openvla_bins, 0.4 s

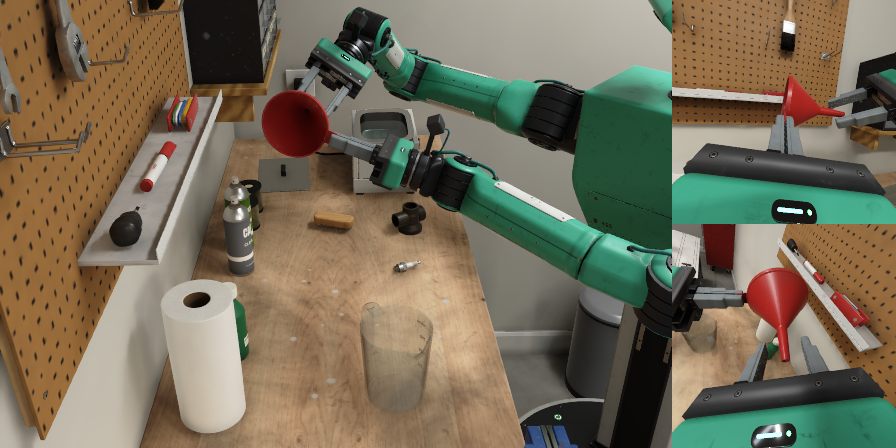R -41 -215 1320, -48 75 -46, -83 -56 -5, 50. L 2 -137 1222, -94 -35 7, 22 -42 88, 2. Camera 906, -3 -86 -51

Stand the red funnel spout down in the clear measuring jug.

152 86 148 127 128 128 115 137 138 123 109 126 129 0
